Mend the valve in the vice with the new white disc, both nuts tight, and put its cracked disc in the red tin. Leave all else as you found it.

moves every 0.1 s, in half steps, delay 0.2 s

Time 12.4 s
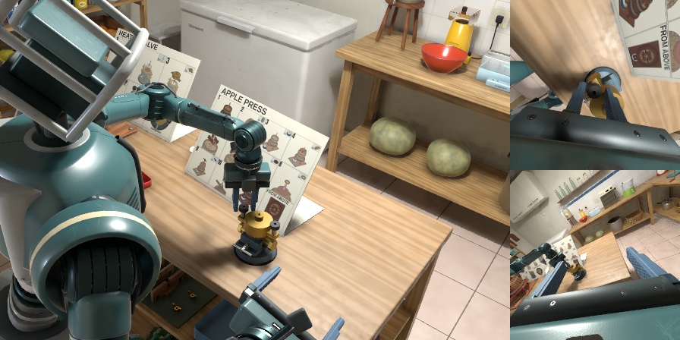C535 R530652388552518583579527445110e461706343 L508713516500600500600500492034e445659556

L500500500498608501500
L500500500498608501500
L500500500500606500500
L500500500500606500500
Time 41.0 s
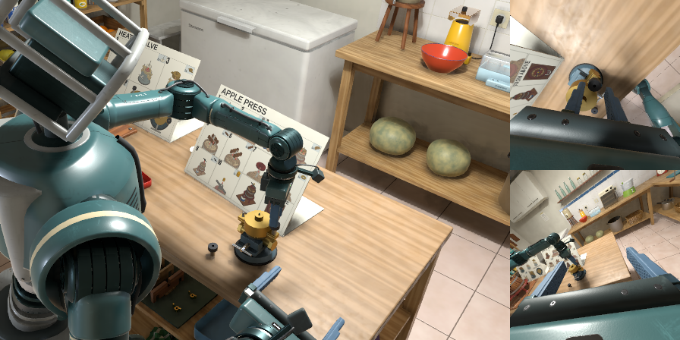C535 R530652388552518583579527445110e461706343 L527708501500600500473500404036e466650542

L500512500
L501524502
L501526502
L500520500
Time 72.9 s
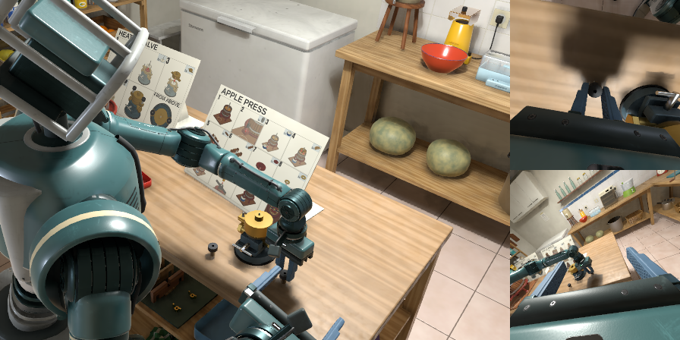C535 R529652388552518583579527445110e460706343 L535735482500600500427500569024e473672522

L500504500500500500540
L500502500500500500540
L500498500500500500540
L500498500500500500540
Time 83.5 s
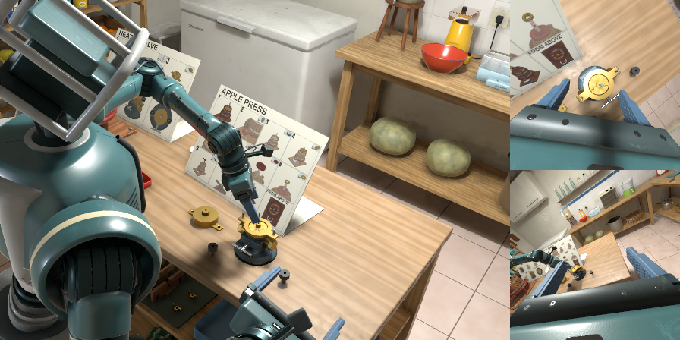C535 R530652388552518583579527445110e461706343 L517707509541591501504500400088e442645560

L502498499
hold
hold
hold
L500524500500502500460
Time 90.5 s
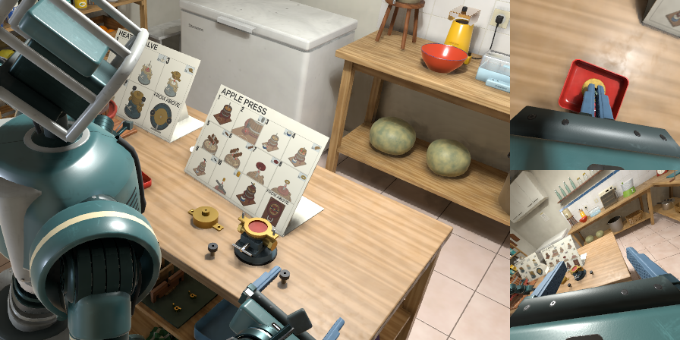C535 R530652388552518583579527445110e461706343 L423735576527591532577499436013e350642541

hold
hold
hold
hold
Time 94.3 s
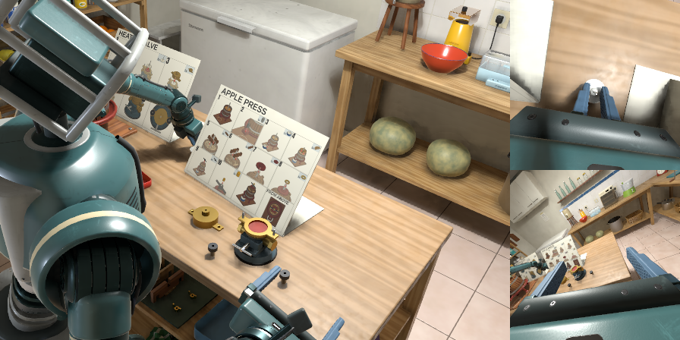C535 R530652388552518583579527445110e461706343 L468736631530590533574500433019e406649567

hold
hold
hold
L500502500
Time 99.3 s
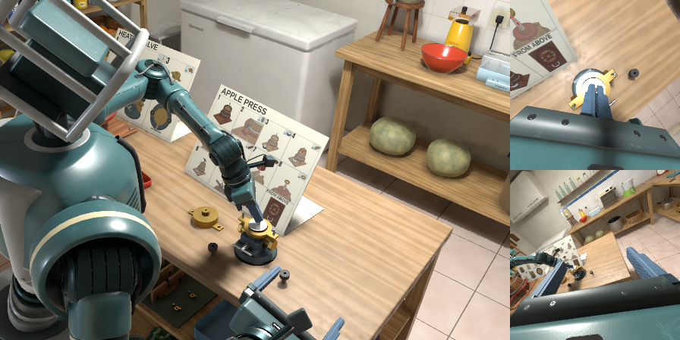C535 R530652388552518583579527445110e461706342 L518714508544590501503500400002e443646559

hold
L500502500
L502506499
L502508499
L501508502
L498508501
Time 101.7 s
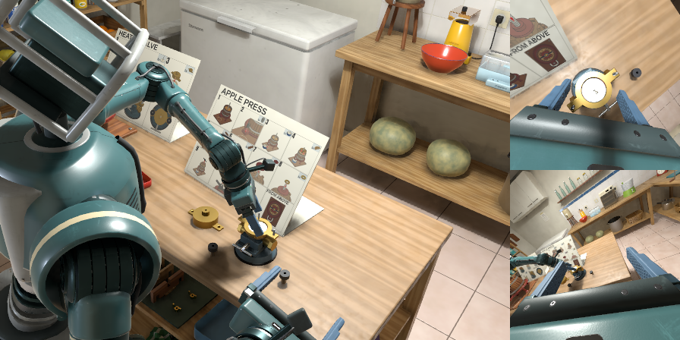C535 R530652388552518583579527445110e461706342 L518716508544590501503500400088e444647559

hold
L500488500
L500468500
L500456500
L500454500
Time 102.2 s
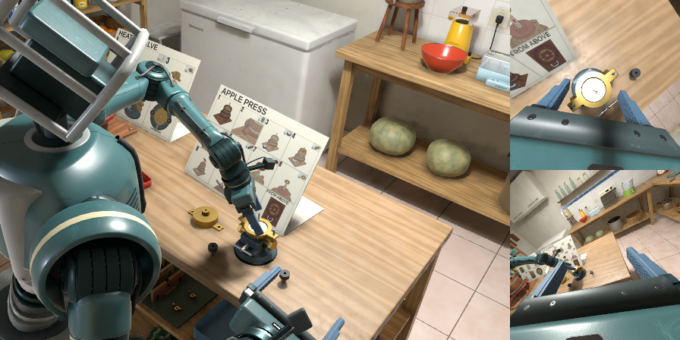C535 R530652388552518583579527445110e461706342 L518713508544590501503500400088e443646559

L500466500
L500484500
hold
hold
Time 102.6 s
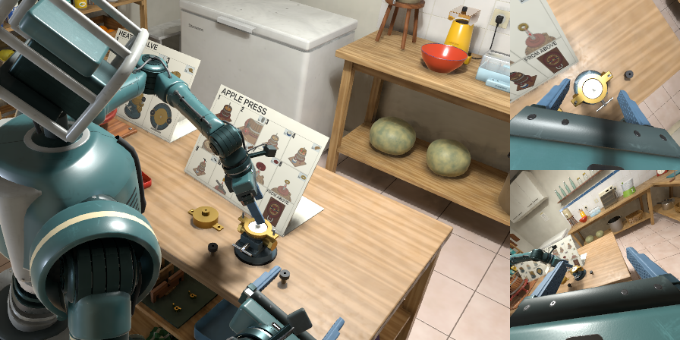C535 R530652388552518583579527445110e461706342 L518706508544590501503500400088e443642560

L486510512
L471520527
L455530539
L445536545499500503500
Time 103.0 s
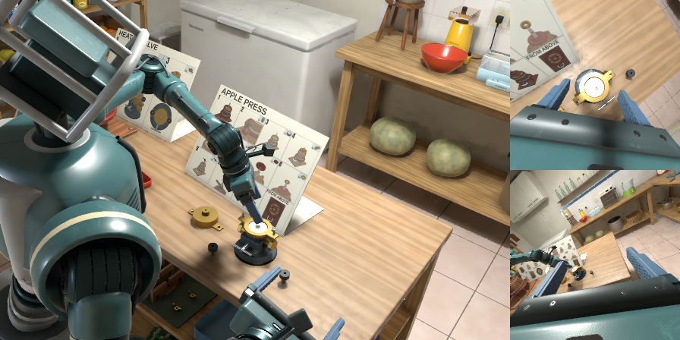C535 R530652388552518583579527445110e461706343 L515708511544590501503500400088e439643562

L438540551e428502522
L438540553e422504519
L436542554501500502500
L435542552
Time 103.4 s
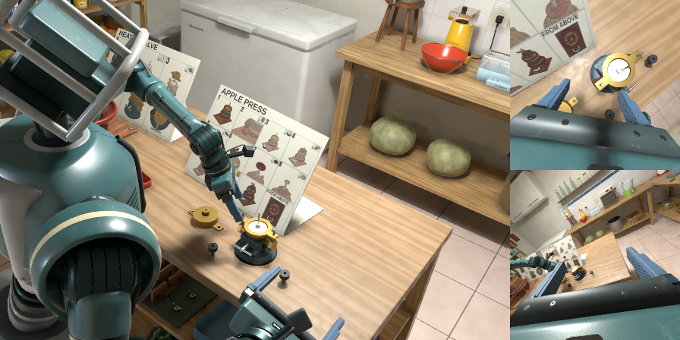C535 R530652388552518583579527445110e461706343 L501716522543590501503500400088e422645566

L438540551499500503500
L444536548
L454530538
L467522527501498502500
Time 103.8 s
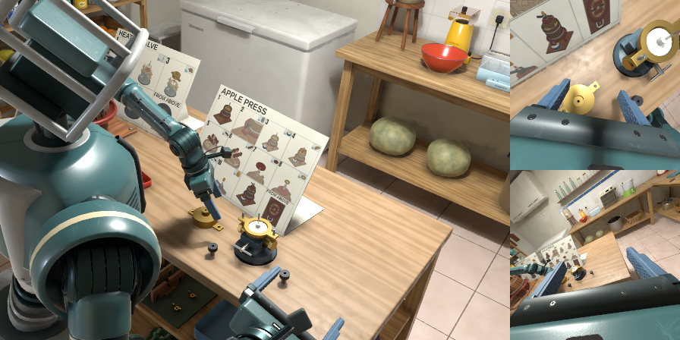C535 R530652388552518583579527445110e461706343 L488725533542591501503500400088e406646567

L482512514
L494504506
hold
hold
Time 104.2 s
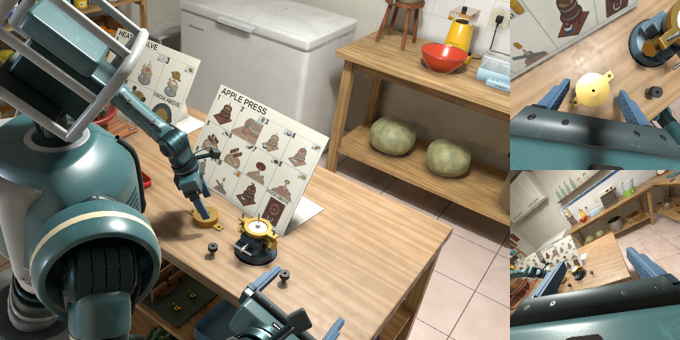C535 R530652388552518583579527445110e461706343 L483728536541591502503500400088e401646567

L503516501
L503534501500502500500
L503540501
L500536500
L499526498
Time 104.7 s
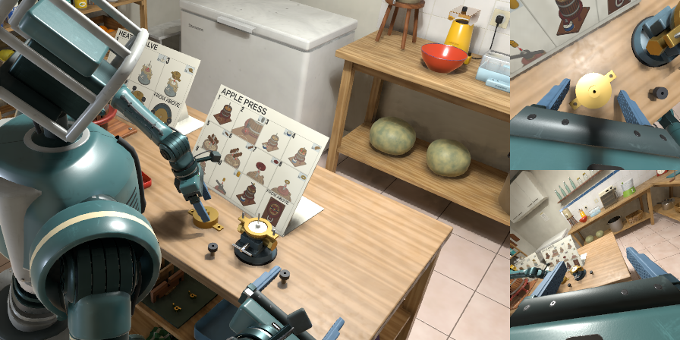C535 R530652388552518583579527445110e461706342 L483733536541591501503500400088e403648567

L500518500
L500510500
hold
hold
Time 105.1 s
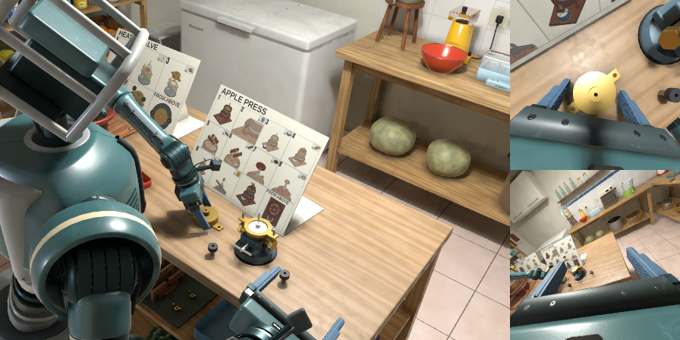C535 R530652388552518583579527445110e461706342 L483739536541591501503500400088e405650567

L500500500500500500460
L500500500500500500460
L500500500500500500460
L500500500500500500460
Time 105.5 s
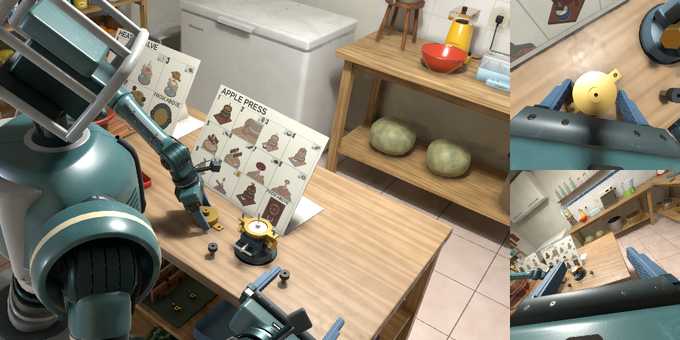C535 R530652388552518583579527445110e461706342 L483739536541591501503500400074e405650567

L500500500500500500490
L500500500500500500490
L500496500500500500490
L500482500
L502462499
L508442494
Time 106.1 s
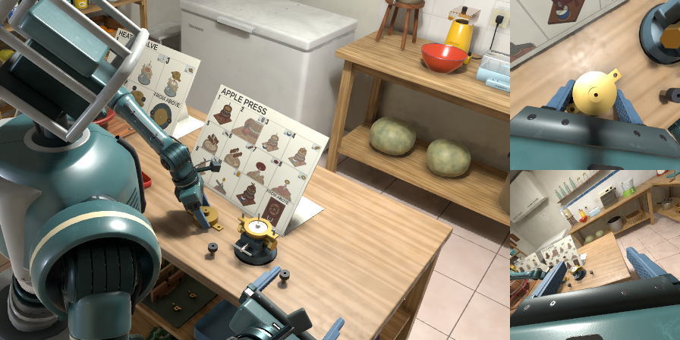C535 R530652388552518583579527445110e461706343 L483738536541591501503500400071e404650567

L518426486
L532418474e520474503
L544416463e544476502
L555424455
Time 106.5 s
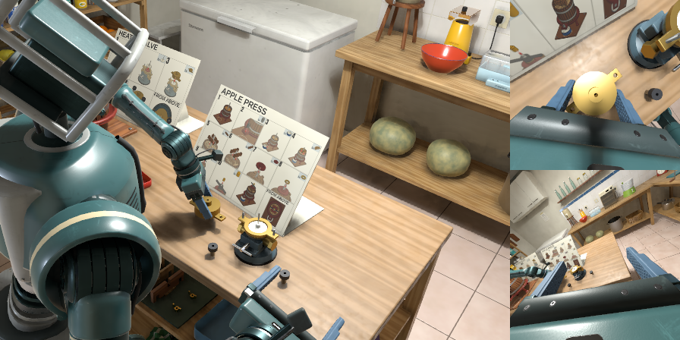C535 R530652388552518583579527445110e461706343 L486724534541591501503500400071e404645567

L562432449
L568442444
L573452441
L574468438
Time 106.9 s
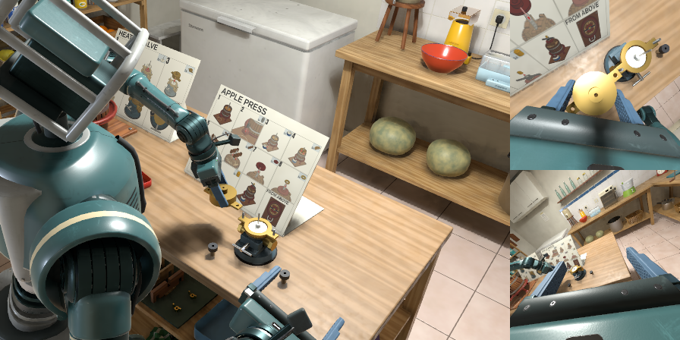C535 R530652388552518583579527445110e461706343 L499708524541591501503500400071e421641567

L570484440499500498500
L558500451
L540508465
L520506483e527498486
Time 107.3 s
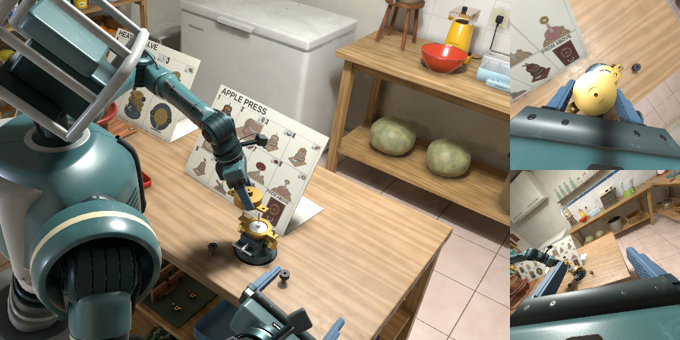C535 R530652388552518583579527445110e461706343 L515703512541591501503500400071e441640561

hold
hold
hold
L500514500
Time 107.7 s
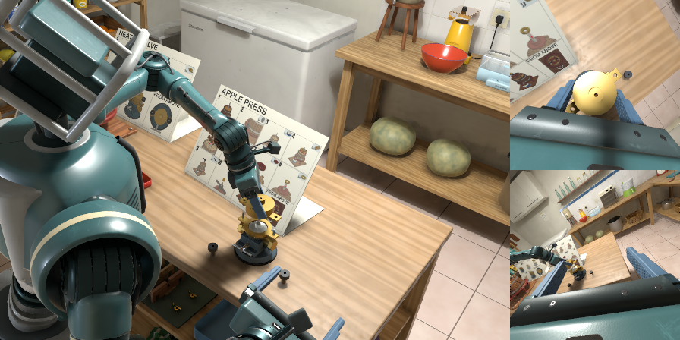C535 R530652388552518583579527445110e461706342 L519704508541591501503500400071e444640559

L500528500
L501532502
L500530500
L499520498
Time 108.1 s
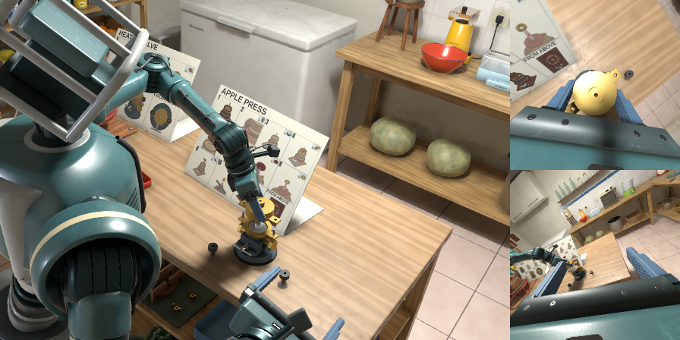C535 R530652388552518583579527445110e461706342 L519708508541591501503500400071e444643559

L500512500
L500510500
L500510500
L500506500
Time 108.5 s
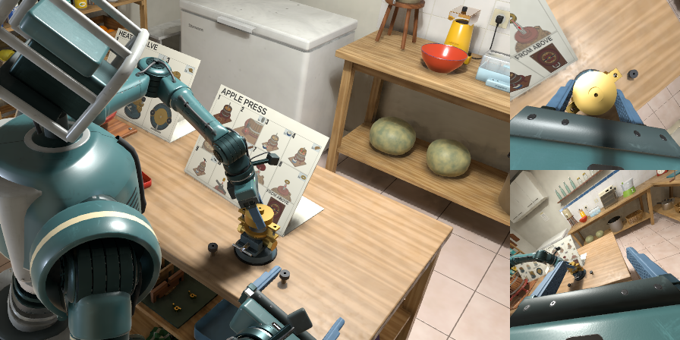C535 R530652388552518583579527445110e461706342 L519713508541591501503500400071e445645559

hold
hold
L500508500
L500518500
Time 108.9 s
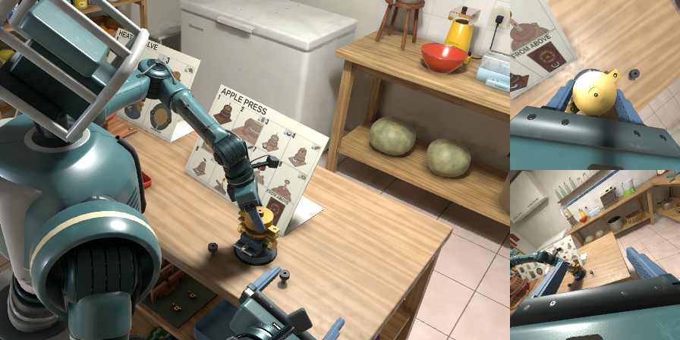C535 R530652388552518583579527445110e461706342 L519714508541591501503500400071e445645558

L498518501
L498510501
L500504500
hold
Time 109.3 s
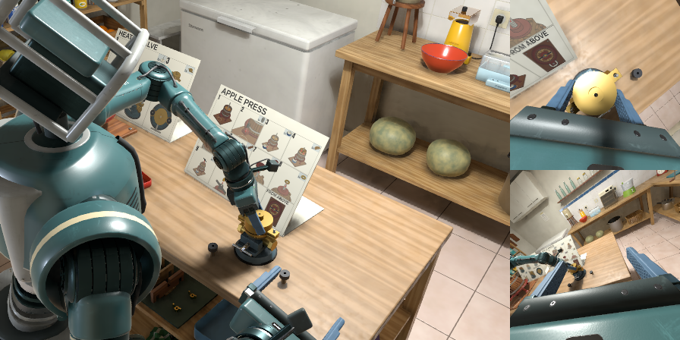C535 R530652388552518583579527445110e461706342 L519718508541591501503500400071e445647558

hold
L500504500500500500517
hold
hold
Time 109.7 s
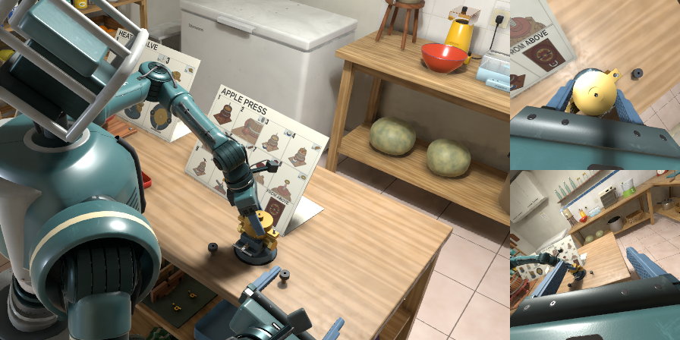C535 R529652388552518583579527445110e461706342 L519718508541591501503500400076e445647558

hold
hold
L500498500
L500490500
L500476500
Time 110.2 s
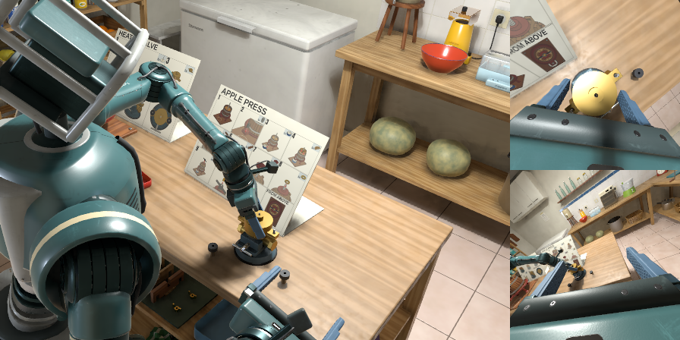C535 R530652388552518583579527445110e461706342 L519718508541591501503500400088e445647558

L496464500495486503500
L486460499483464507500
L470466495476442510500
L454474490472422515500e489492508
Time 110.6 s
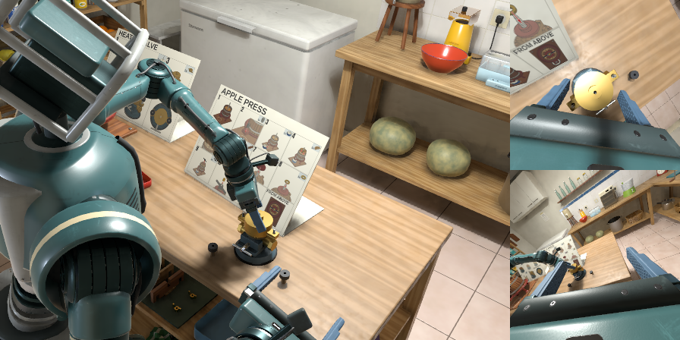C535 R530652388552518583579527445110e461706342 L517711508539592501516494401088e444644559

L444488489470414516500e488498507
L439498487470410516500e487506505
L438512490473408517500
L441522491477406517500
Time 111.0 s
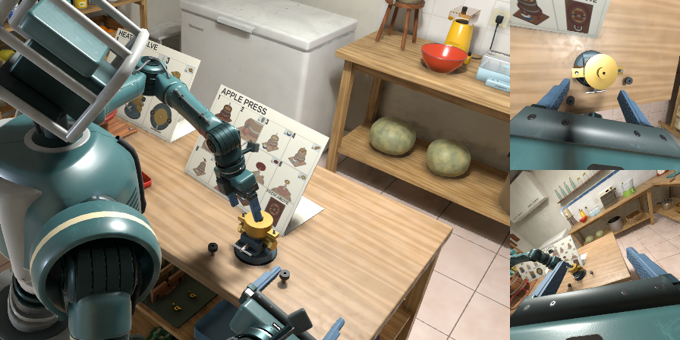C535 R530652388552518583579527445110e460706343 L506708506528596501572480433088e441644560

L447532490480406517500
L454540490483406518500
L462548493487408518500e503528496
L472554494491406516500e509532491
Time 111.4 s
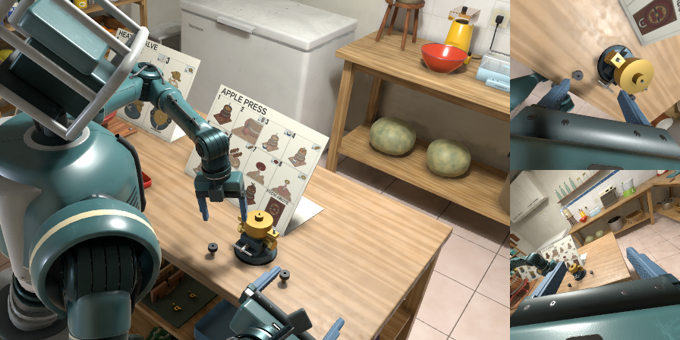C535 R530652388552518583579527445110e460706343 L494714504515599500599485501088e439650561

L482554496494410514500e509532491
L487552498496416514500
L493538499497440511500
L497516499498472505500
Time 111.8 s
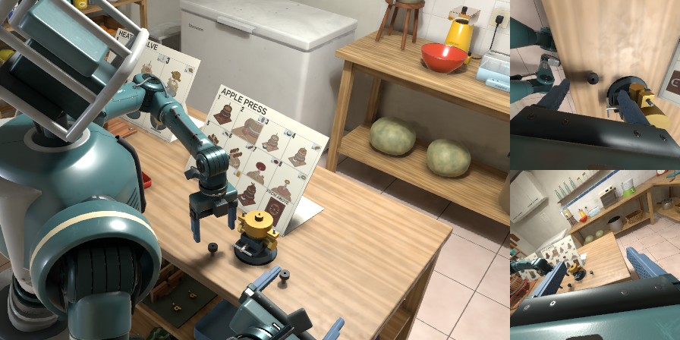C535 R530652388552518583579527445110e461706343 L489726503502600500576498564088e441657559

L500502500
hold
hold
L500520500500500500460
L502538499500500500460
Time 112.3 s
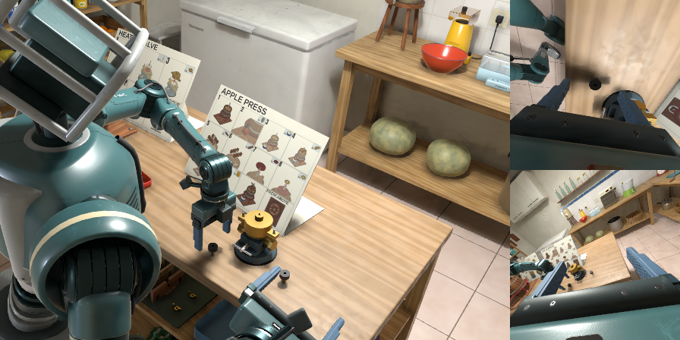C535 R530652388552518583579527445110e461706343 L489728503500600500568500573088e441659558

L502536499500500500460
L503524501500500500460
L500512500500500500466
L500504500
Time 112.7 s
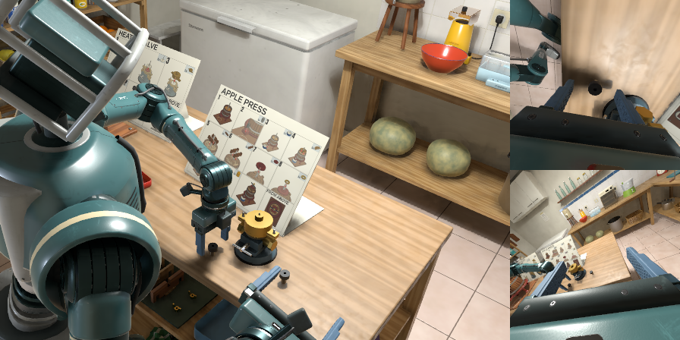C535 R530652388552518583579527445110e461706343 L489735502500600500568500574065e442662557

L500500500
hold
hold
hold
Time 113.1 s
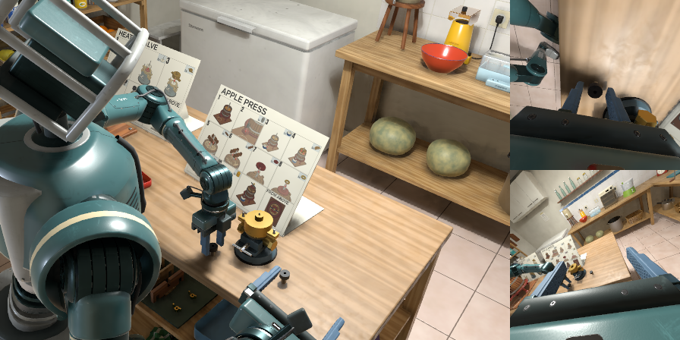C535 R530652388552518583579527445110e461706343 L489736502500600500568500574036e442663557

L500500500500500500464
hold
hold
hold
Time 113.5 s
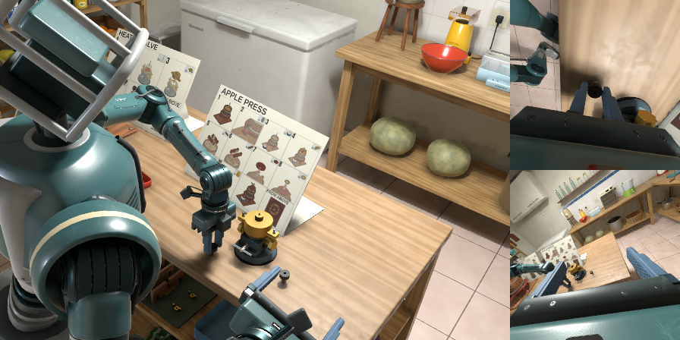C535 R530652388552518583579527445110e461706343 L489736502500600500568500574023e442663557

L501490502500490500500
L503472501502472499500
L507460505502444499500
L514458509500416500500e498488505
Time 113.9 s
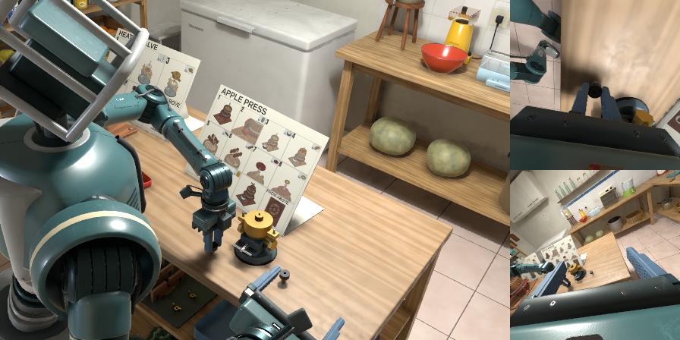C535 R530652388552518583579527445110e461706343 L489733503500600500560500580023e441662557

L517458511498400501500e501490502
L519458515500394500500e501490502
L520462517500394500500
L523464517500394500500
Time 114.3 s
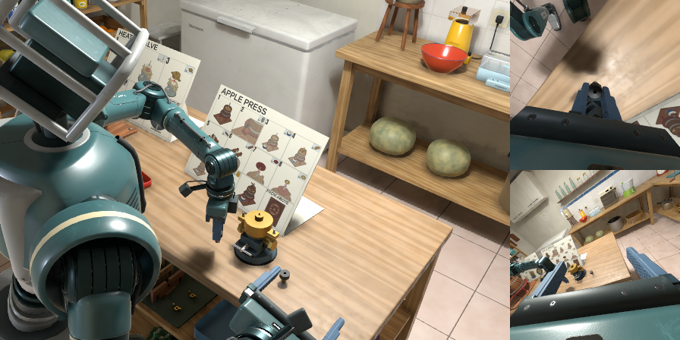C535 R530652388552518583579527445110e461706343 L493723505500600500492500600023e441660558

L525464516500392500500
L525464516500394500500
L525464518500392500500e508490498
L525466518500394500500e510490497
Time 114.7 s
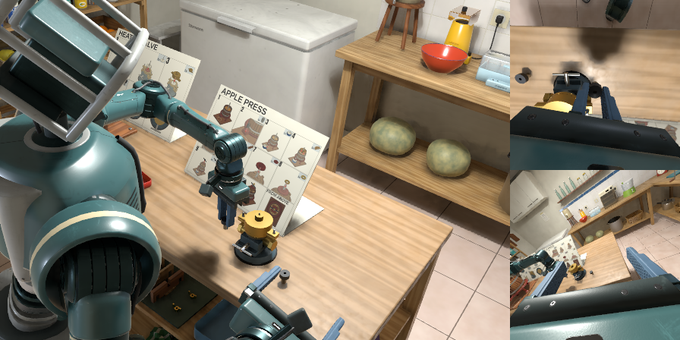C535 R530652388552518583579527445110e461706343 L498715509500600500421500562023e442659558

L528466519503394501500e512492496
L528468519500394500500e512492496
L526480520500400500500e508494498
L523496517500412500500
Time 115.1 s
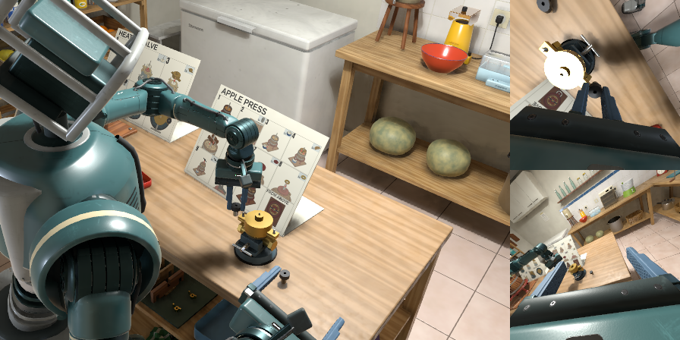C535 R530652388552518583579527445110e460706343 L504708514500600500401500485023e444657557

L517506511502438499500
L507506505502472499500
hold
hold
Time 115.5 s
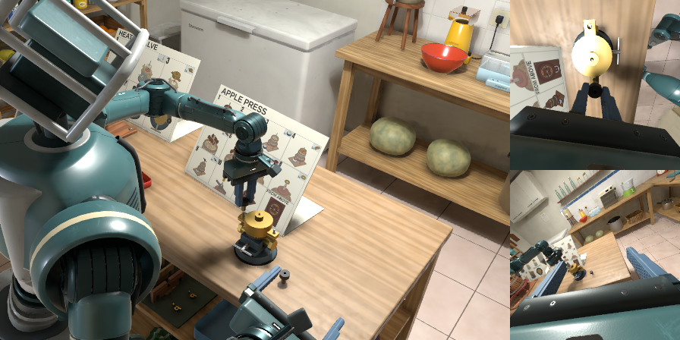C535 R530652388552518583579527445110e461706342 L508708516500600500419500441023e445658556

L500506500
L500512500
L500512500
L500508500
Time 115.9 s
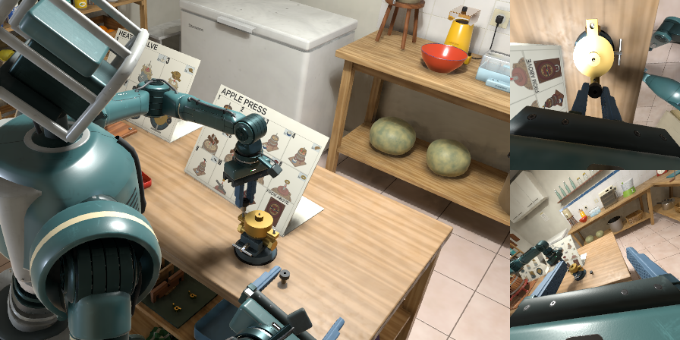C535 R530652388552518583579527445110e461706342 L508709516500600500419500441023e445658556

L500506500
L500506500
hold
L500502500
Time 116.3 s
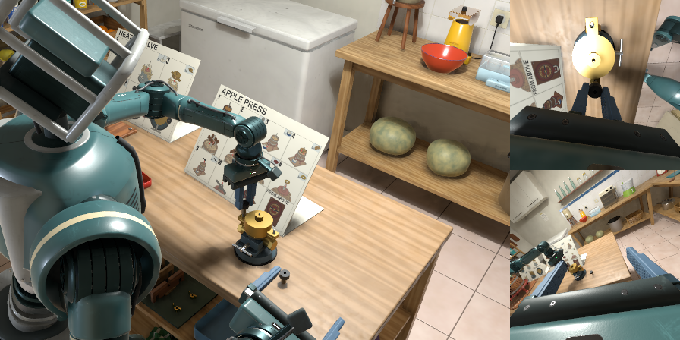C535 R530652388552518583579527445110e461706342 L508711516500600500419500441023e445659556

hold
hold
L500504500
L500508500500502500500
L500508500500514500500
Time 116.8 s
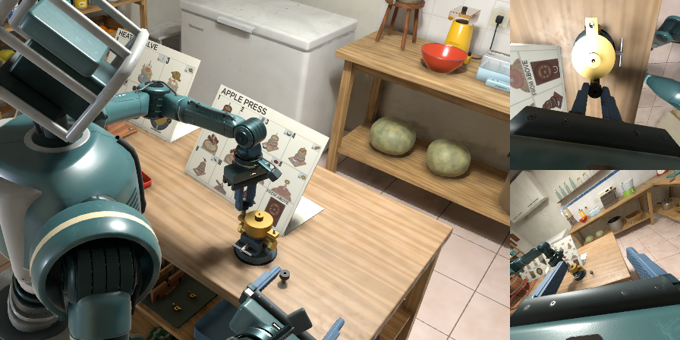C535 R530652388552518583579527445110e461706342 L508711516500600500419500441023e445659556

L500502500500532500500
L500500500500562500500
L500500500500590500500
L500500500498600501500e501488502
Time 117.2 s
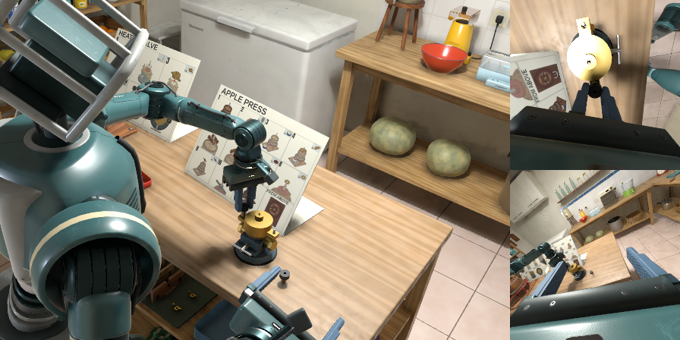C535 R530652388552518583579527445110e461706342 L508712516500600500406500465023e445659556

L500500500498602501500
L500500500500604500500
L500500500500602500500
L500500500500602500500e504490500
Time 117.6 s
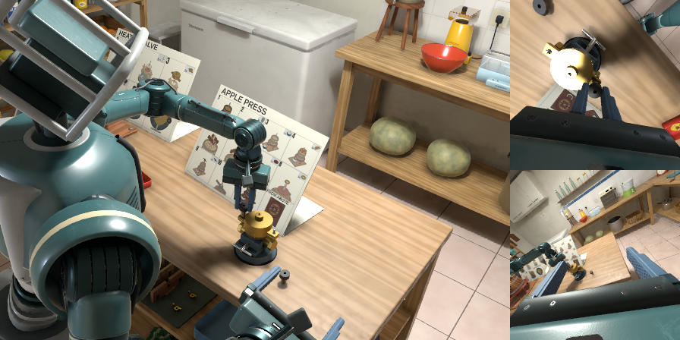C535 R530652388552518583579527445110e460706343 L508712516500600500409500542023e445657556

L500500500500604500500
L500500500500602500500
L500500500500602500500e503488501
L500500500500604500500
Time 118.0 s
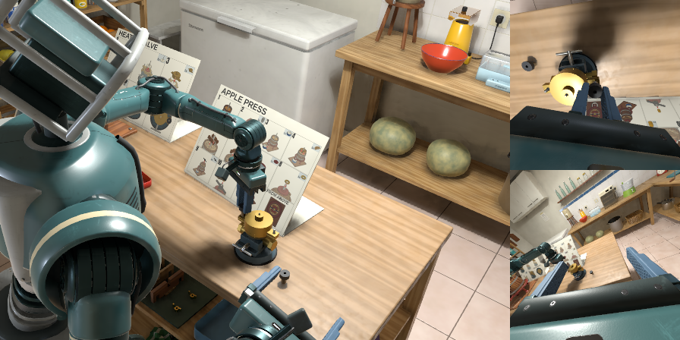C535 R530652388552518583579527445110e460706343 L508712516500600500465500594023e445656557

L500500500500604500500
L501500502500602500500
L501500502500604500500
L500500500500604500500e503488501
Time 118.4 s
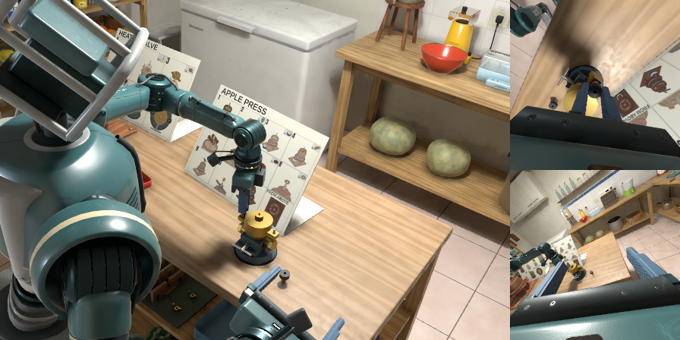C535 R530652388552518583579527445110e460706343 L508712516500600500542500591023e445654557

L500500500500604500500
L500502500500602500500
L501502502500602500500
L501502502500604500500
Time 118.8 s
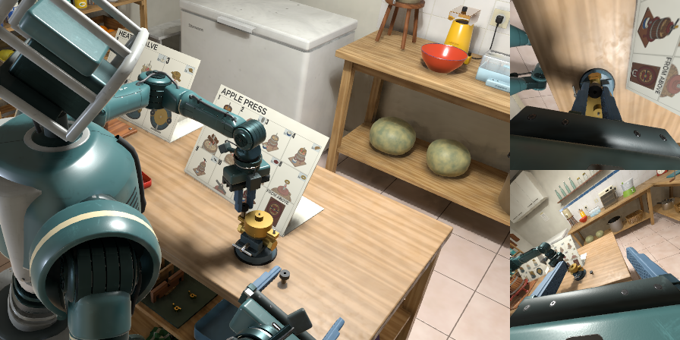C535 R530652388552518583579527445110e460706343 L508712516500600500594500533023e446652557

L501502502500604500500e501488502
L501502502500602500500
L501502502500602500500
L501502502500604500500
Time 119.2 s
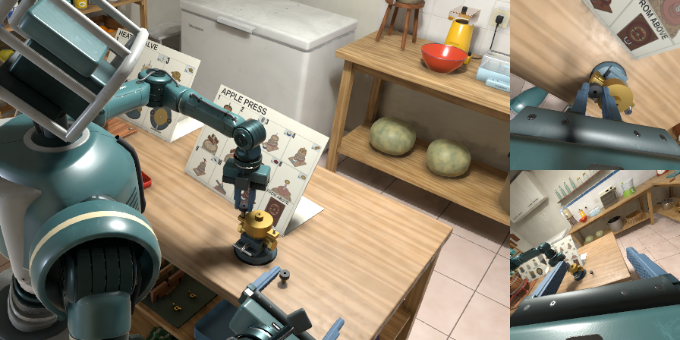C535 R529652388552518583579527445110e461706343 L508712516500600500590500456023e446651557

L501502502500604500500
L501502502500604500500
L501502502500604500500e504492498
L501502502500602500500
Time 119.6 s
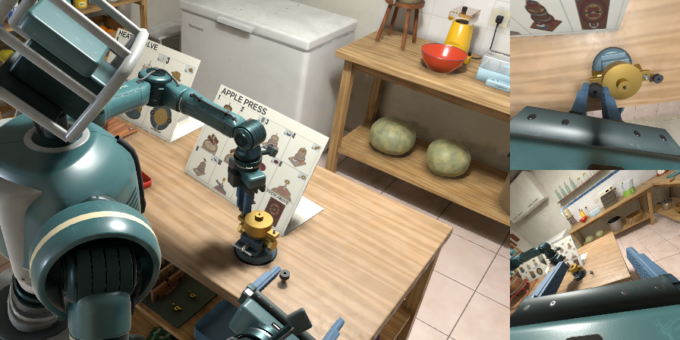C535 R529652388552518583579527445110e461706343 L508712516500600500531500405023e446650557

L501502502500594500500
L501502502500560500500
L501502502500522500500
hold
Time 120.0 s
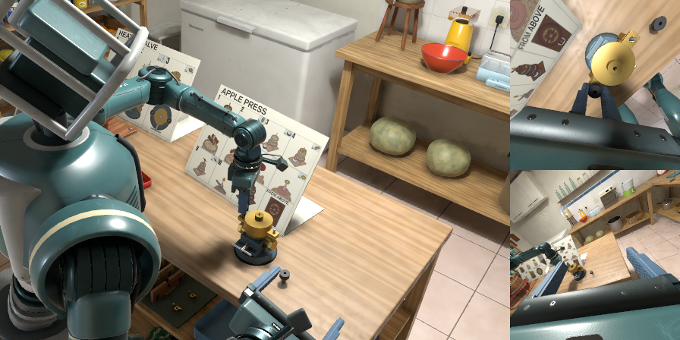C535 R529652388552518583579527445110e460706343 L508712516500600500468500405023e446649557

hold
L501500502500484500511
L501500502500464500500
L500500500500434500500e504500498
